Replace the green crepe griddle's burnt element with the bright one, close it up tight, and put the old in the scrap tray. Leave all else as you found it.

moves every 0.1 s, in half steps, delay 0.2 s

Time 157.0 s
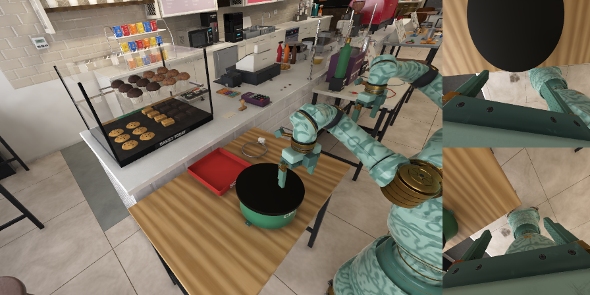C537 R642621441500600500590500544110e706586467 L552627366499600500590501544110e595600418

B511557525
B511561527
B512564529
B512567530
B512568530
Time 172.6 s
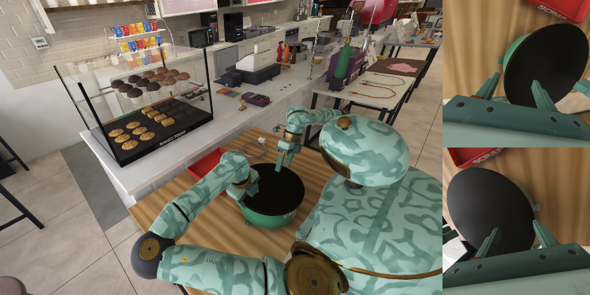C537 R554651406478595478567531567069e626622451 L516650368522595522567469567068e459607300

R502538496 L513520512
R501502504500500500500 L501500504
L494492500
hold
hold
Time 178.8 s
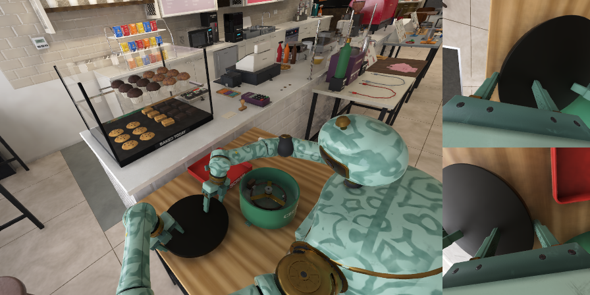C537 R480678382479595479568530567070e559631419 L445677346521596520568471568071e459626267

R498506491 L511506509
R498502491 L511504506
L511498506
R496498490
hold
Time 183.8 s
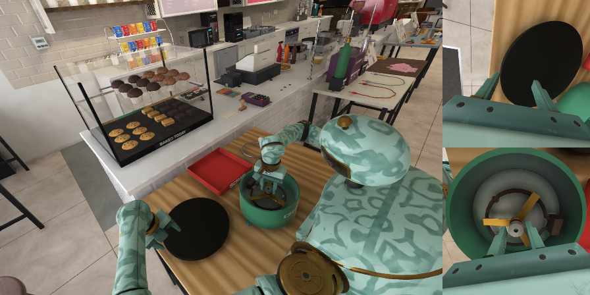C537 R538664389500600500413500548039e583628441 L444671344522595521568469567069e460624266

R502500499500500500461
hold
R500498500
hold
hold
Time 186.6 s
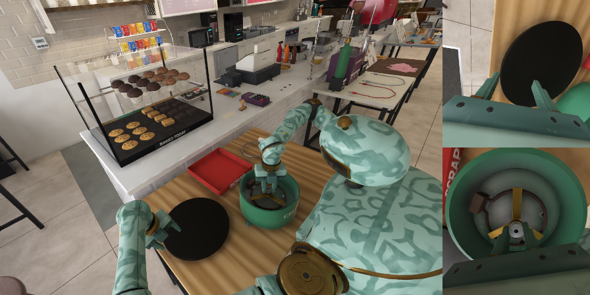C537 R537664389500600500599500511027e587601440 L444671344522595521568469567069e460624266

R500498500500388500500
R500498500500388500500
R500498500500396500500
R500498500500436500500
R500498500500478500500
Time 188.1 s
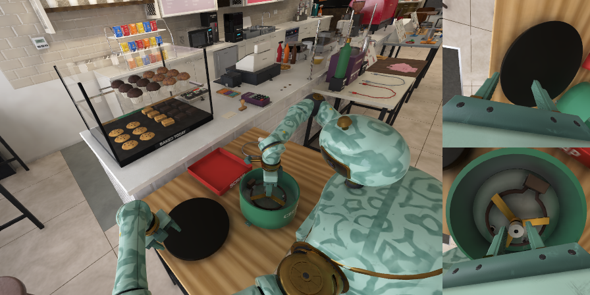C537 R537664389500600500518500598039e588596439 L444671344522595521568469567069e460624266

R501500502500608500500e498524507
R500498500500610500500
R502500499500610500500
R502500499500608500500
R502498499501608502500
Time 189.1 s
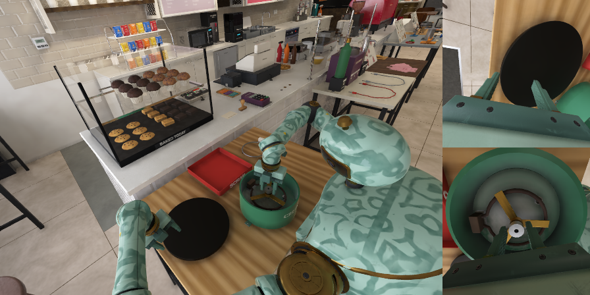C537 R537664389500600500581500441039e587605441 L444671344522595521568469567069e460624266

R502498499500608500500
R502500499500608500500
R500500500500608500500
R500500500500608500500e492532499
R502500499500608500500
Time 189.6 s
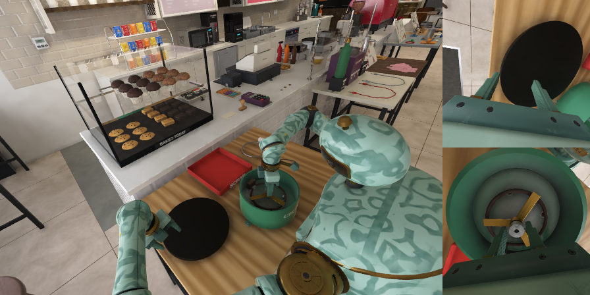C537 R537664389500600500490500400039e586611442 L444671344522595521568469567069e460624266

R502500499500608500500
R502498499500610500500
R502498499500610500500
R501500502499608498500
R501500502499608498500
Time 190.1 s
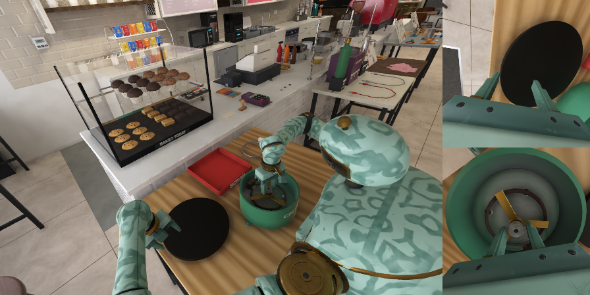C537 R537664389500600500409500458039e585619442 L444671344522595521568469567069e460624266

R502500499500608500500
R500500497500608500500e491536492
R502500499500602500500
R502500499499576498500
R500500500500546500461
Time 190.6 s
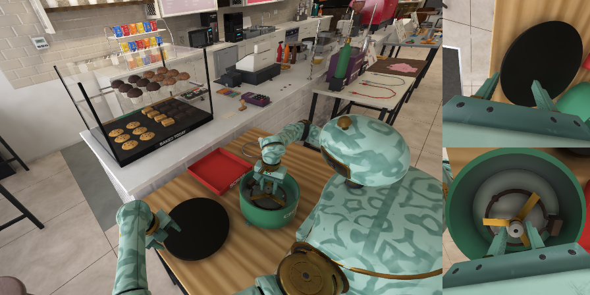C537 R537664389500600500417500556039e583627441 L444671344522595522568469567069e460624266

R500498500500520500500
hold
R500498500500500500500
R500498500500492500500
R500498500500452500500
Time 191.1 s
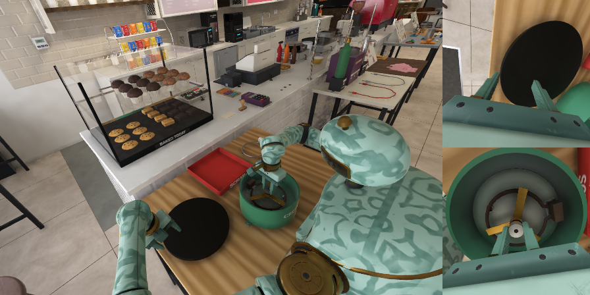C537 R538664389500600500438500578027e583631440 L444671344522595521568469567069e460624266

R500498500500410500500
R500498500501392502500
R500498500501388502500
R500498500501388502500
R500498500501388502500
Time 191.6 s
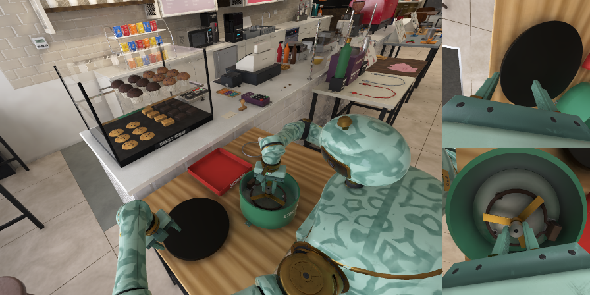C537 R538664389500600499403500523027e584626441 L444671344522595521568469567069e460624266

R500498500501388502500e504472502
R500498500501390502500
R500498500501390502500
R500498500501388502500
R500498500501388502500
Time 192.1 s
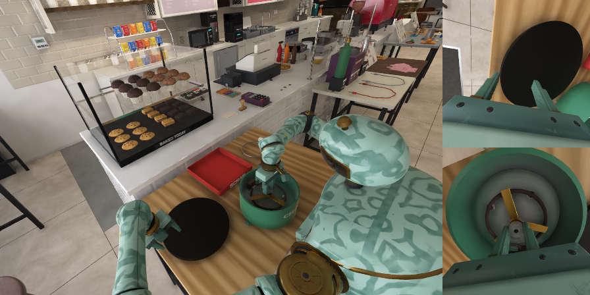C537 R537664389501600500425500434027e585617442 L444671344522595521568469567069e460624266

R500498500500388503500
R500498500500388503500
R501498502500390503500
R501498502501390502500
R501498502501390502500
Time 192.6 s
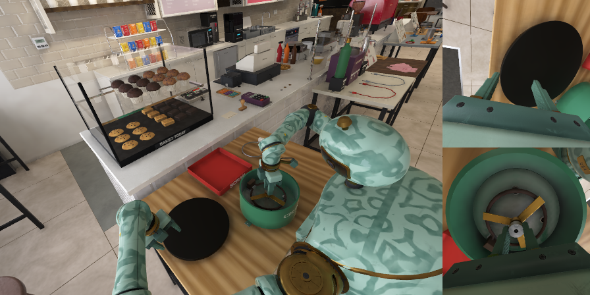C537 R537664389501600500521500402027e586609442 L444671344522595521568469567069e460624266

R500498500500388500500
R501498502500388500500
R501498502501388502500
R501498502501390502500
R501498502500390500500
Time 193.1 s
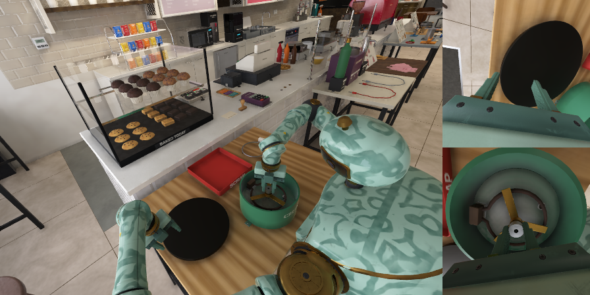C537 R537664388500600500595500470027e587603441 L444671344522595521568469567069e460624266

R500498500500388500500
R500498500501388502500
R500498500500390500500
R500498500500390500500
R500498500501396502500
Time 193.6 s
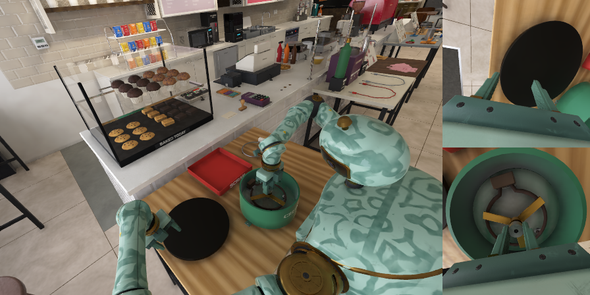C537 R538664389500600500566500576027e588598439 L444671344522595521568469567069e460624266

R500498500500434500500
hold
hold
hold
R500498500500500500512
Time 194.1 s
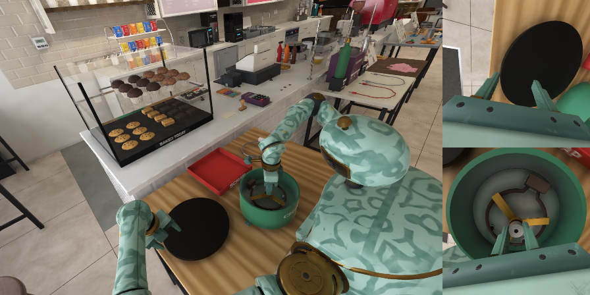C537 R538664389501600500511500599027e588595438 L444671344522595521568469567069e460624266

hold
hold
hold
R502500499500526500500
R500500500500570500500
R500500500501600502500e498520507
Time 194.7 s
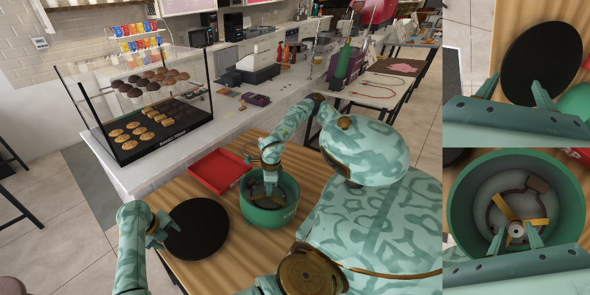C537 R537664389501600500511500599039e588595438 L444671344522595521568469567069e460624266

R502500499501608502500
R502500499498610501500
R502498499498610501500
R500498500500610500500
R501500502500610500500
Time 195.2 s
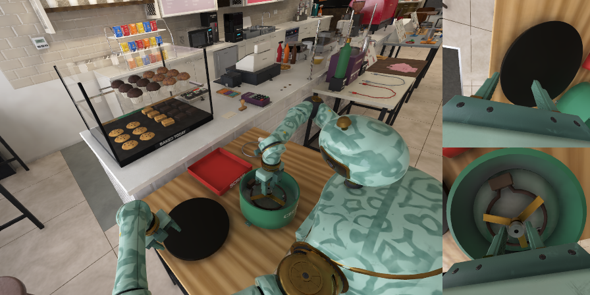C537 R537664389500600500583500556039e587600440 L444671344522595521568469567069e460624266

R500500500500610500500
R502498499498608501500
R502500499498608501500
R502500499500610500500
R502500499500610500500
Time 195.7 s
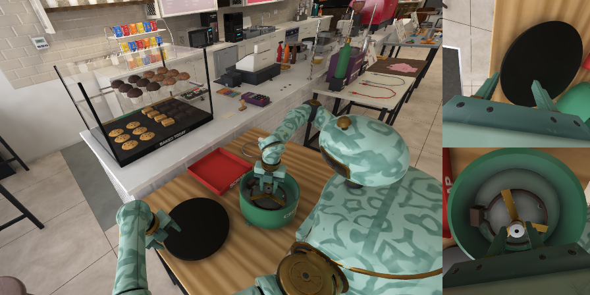C537 R537664389500600500594500466039e587604441 L444671344522595521568469567069e460624266

R500498500500610500500
R501500502500610500500
R502500499500610500500e493532501
R502500499500610500500
R502498499500610500500
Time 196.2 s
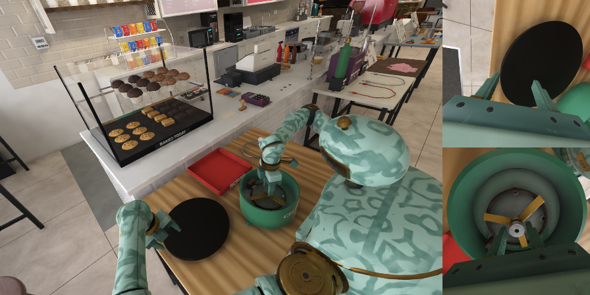C537 R537664389500600500508500400039e586609442 L444671344522595521568469567069e460624266

R502500499500608500500
R502500499500608500500
R500500500500610500500
R500498500500610500500
R502498499500592500500
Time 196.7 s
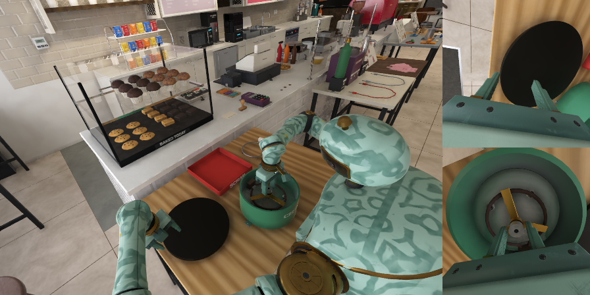C537 R537664389500600500418500443039e585617442 L444671344522595521568469567069e460624266

R502500499500560500500
R502500499500532500461
hold
hold
hold
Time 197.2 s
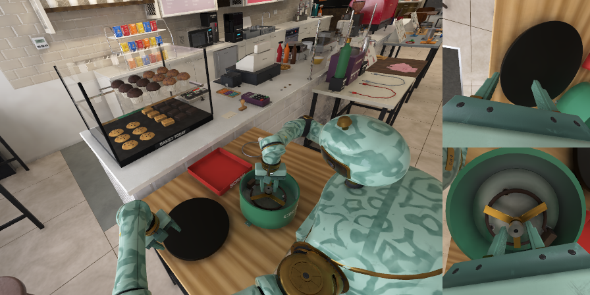C537 R537664389500600500401500510030e584623442 L444671344522595521568469567069e460624266

R500498500500474500500
R500498500500428500500
R500498500500398500500
R500498500500388500500e503476500
R502498499500388500500
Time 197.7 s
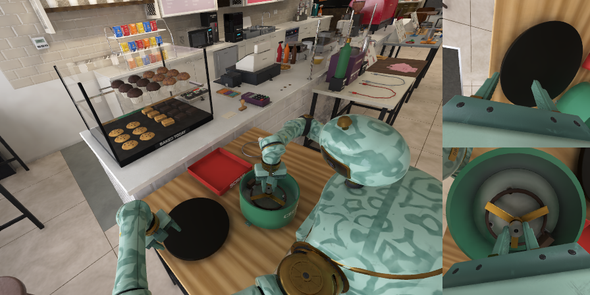C537 R537664389500600500401500486027e584620442 L444671344522595521568469567069e460624266

R502498499501388502500
R502498499501388502500
R502500499500386500500
R501500502500386500500
R501500502501388502500
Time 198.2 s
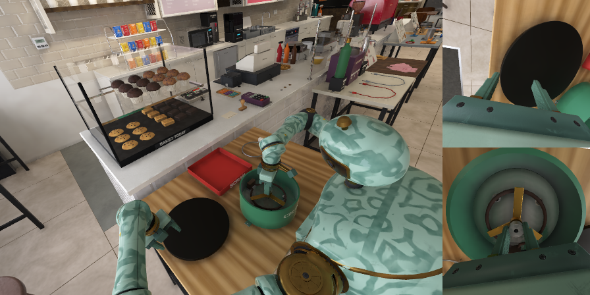C537 R537664389500600500454500411027e586613442 L444671344522595521568469567069e460624266

R501500502501388502500
R501500502501386502500
R501500502501388502500
R501500502501388502500
R501500502501388502500
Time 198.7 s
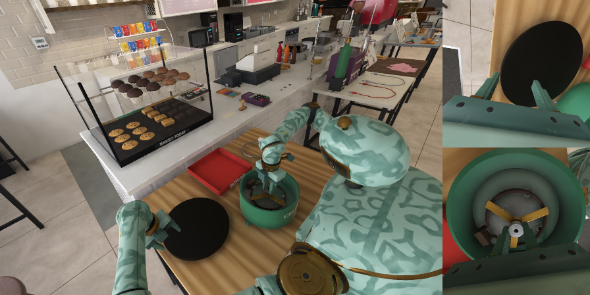C537 R537664388500600500565500424027e587606441 L444671344522595522568469567069e460624266

R501500502501388502500
R501500502501386502500
R501500502501386502500
R501500502501388502500
R498500501501388502500
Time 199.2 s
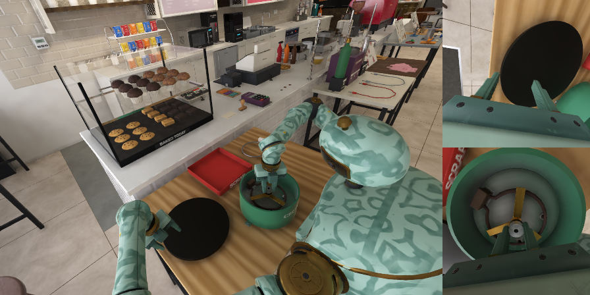C537 R538664388500600500598500521027e587600440 L444671344522595521568469567069e460624266

R498500501501388502500
R498500501500386503500
R498500501498412501500
R500500500500458500500
hold
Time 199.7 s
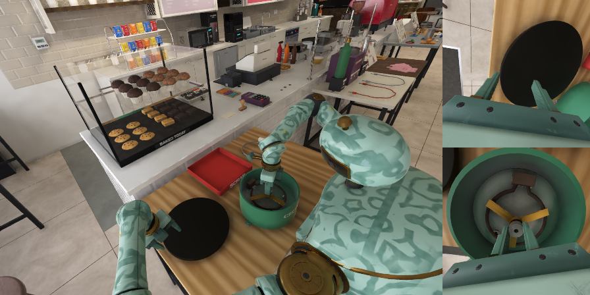C537 R538664389501600500529500596027e588596439 L444671344522595521568469567069e460624266

hold
hold
R500500500498500501512
hold
hold
R500498500
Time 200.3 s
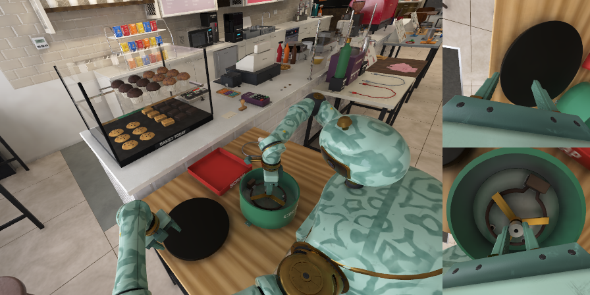C537 R538664389500600500511500599038e588595439 L444671344522595521568469567069e460624266

R500498500500526500500
R502498499500570500500
R502500499500600500500
R500500500500608500500
R500500500500610500500e497520505
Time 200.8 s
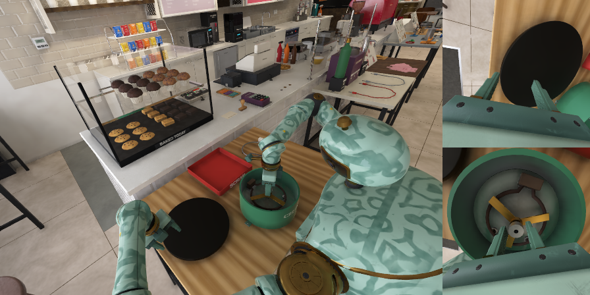C537 R537664389500600499534501594039e588596439 L444671344522595521568469567069e460624266

R502498499500610500500
R503500500500610500500
R500500500500610500500
R502500499500610500500
R502498499500610500500
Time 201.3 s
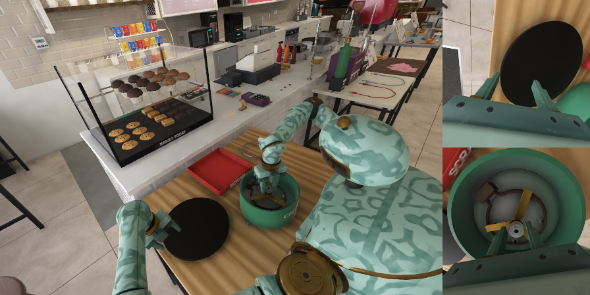C537 R537664389500600500598500518039e588600440 L444671344522595521568469567069e460624266

R502498499500610500500
R500500500500608500500
R500500500500608500500e497528505
R502500499500610500500
R502500499500610500500
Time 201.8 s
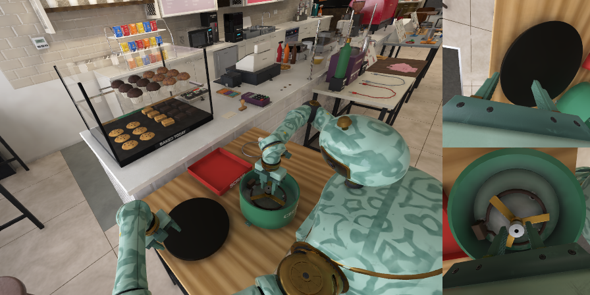C537 R537664389500600500565500424039e587605441 L444671344522595521568469567069e460624266

R502500499500610500500
R500498500500610500500
R500498500500610500500
R502500499500608500500
R502500499500608500500
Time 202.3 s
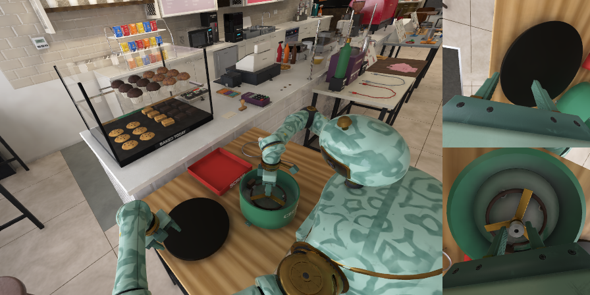C537 R537664389500600500467500406039e586612442 L444671344522595521568469567069e460624266

R502500499500610500500
R502500499500610500500e493534498
R500500500500592500500
R500500500500560500500
R502498499502532499461
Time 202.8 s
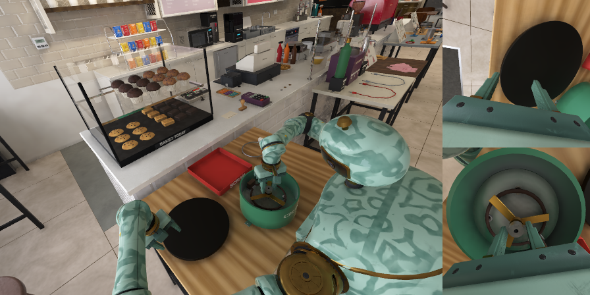C537 R537664389500600500402500481039e585620442 L444671344522595521568469567069e460624266

hold
R502500499500502500500
R500500500
R500500500500474500500
R500498500500428500500
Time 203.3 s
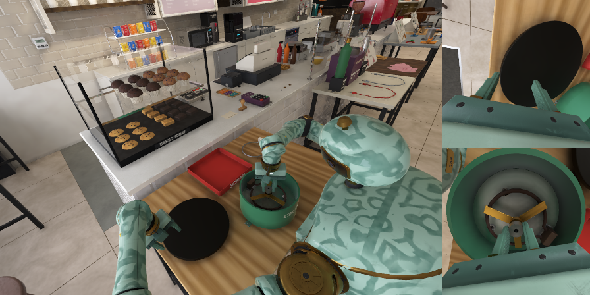C537 R537664389500600500401500511027e584622442 L444671344522595521568469567069e460624266

R500498500500396500500
R500498500500388500500
R500498500500388500500
R500496500500388500500
R500496500500388500500
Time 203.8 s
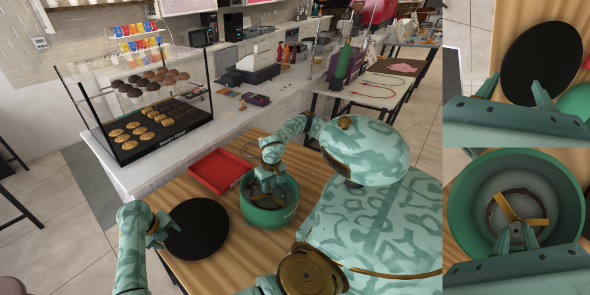C537 R537664389500600500416500446027e585616442 L444671344522595521568469567069e460624266

R500496500501388502500
R501496502501386502500
R501496502501386502500
R501494502501388502500
R501494502501388502500e502484496
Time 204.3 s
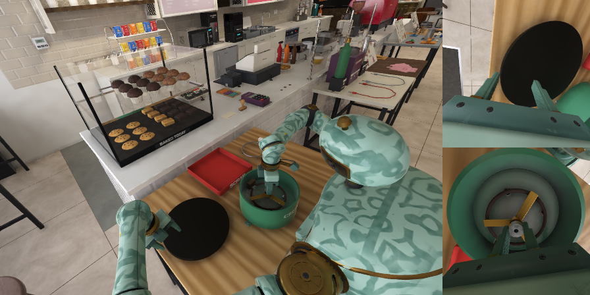C537 R537663389500600500496500400027e586609442 L444671344522595521568469567069e460624266

R501494502501388502500
R501494502501388502500
R501492502501388502500
R501492502501388502500
R501492502501386502500
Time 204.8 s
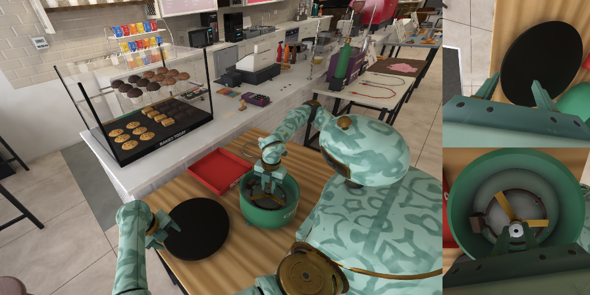C537 R537663388500600500586500448027e587604441 L444671344522595522568469567069e460624266

R500492500501386502500
R500490500501388502500
R500490500501388502500
R500496500500388500500
R501498502500388500500
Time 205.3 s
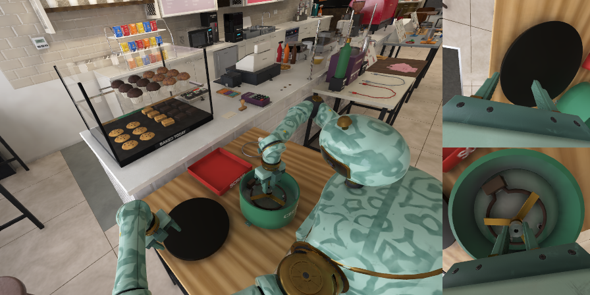C537 R537662389500600500581500559027e588598439 L444671344522595521568469567069e460624266

R500498500500412500500
R500498500502458499500
hold
hold
R500492500
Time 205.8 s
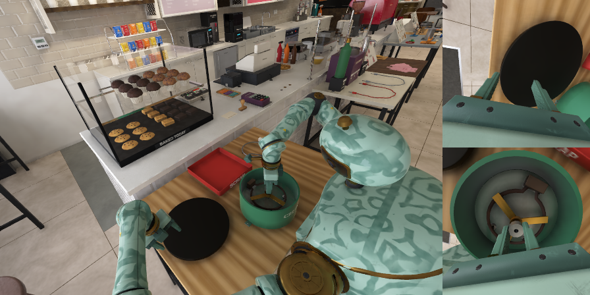C537 R537662389501600500511500599027e588595438 L444671344522595521568469567069e460624266

R502484499
R502470499498504501500
R502462506500508500500
R510466539500514500500
R518478575500516500500
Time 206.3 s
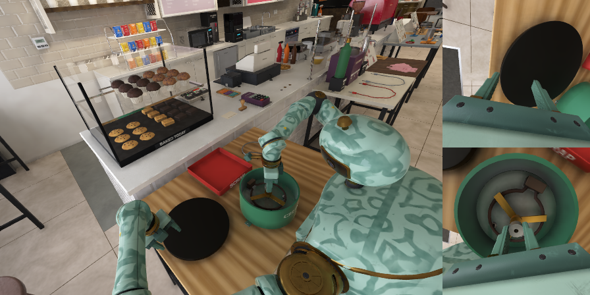C537 R537660389500600500511500599027e589593438 L444671344522595521568469567069e460624266

R523486597500516500500
R524490601500514500500
R524494601503514500500
R523496599503512500500
R518500575502510499500
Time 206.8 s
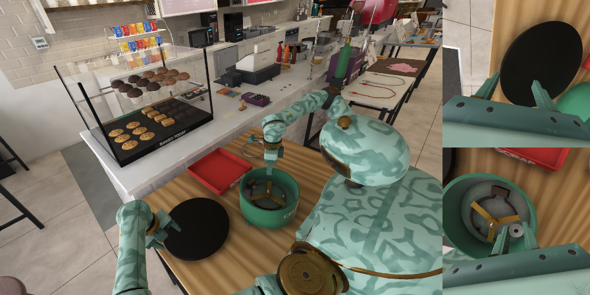C537 R542653408500600499525501597027e605592443 L444671344522595522568469567069e460624266

R512504550502506499500
R509506537503506500500
R509506535e516490497
R508506533500504500500e509434471
R509522537500508500500e506430468
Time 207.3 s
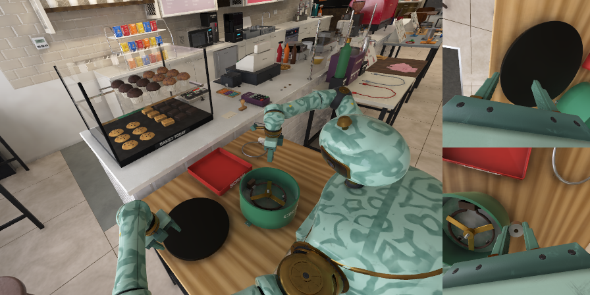C537 R546654427500600500534500594027e616594446 L444671344522595522568469567069e460624266

R510552542501512502500e505492496 L500498497
R509582535500512500500e500544521
R503594519500510500500e489552523
R500586503501506502500e482542516
R499572496
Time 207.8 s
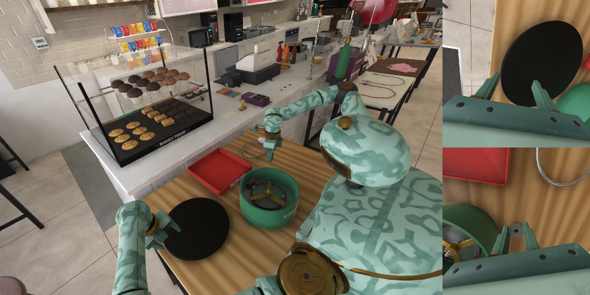C537 R548666437500600499541501591027e617589444 L444671344522595521568469567069e460624266

R500552497
R502532499500500500500
R502516499
hold
hold
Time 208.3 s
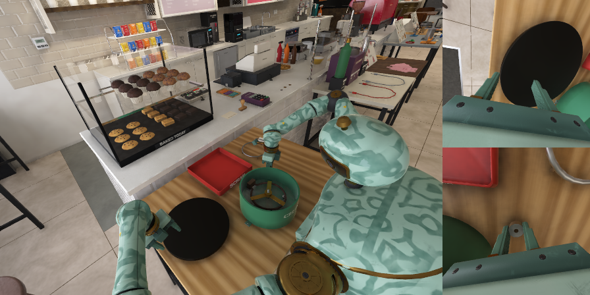C537 R548683437500600500543500590027e613598447 L444671344522595521568469567069e460624266

hold
R502500499500500500518
hold
hold
hold
R500490500
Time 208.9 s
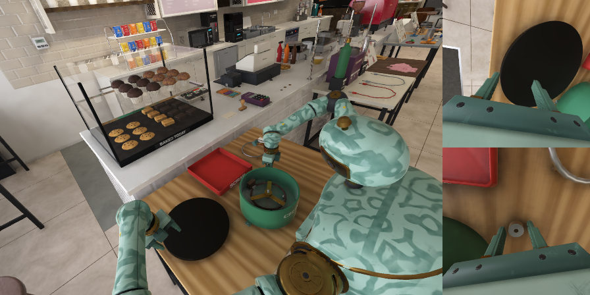C537 R548684437500600500543500590045e613598447 L444671344522595521568469567069e460624266

R500476500
R502452499500502500500
R502426499500504500500
R502410496500506500500
R499404490500508500500
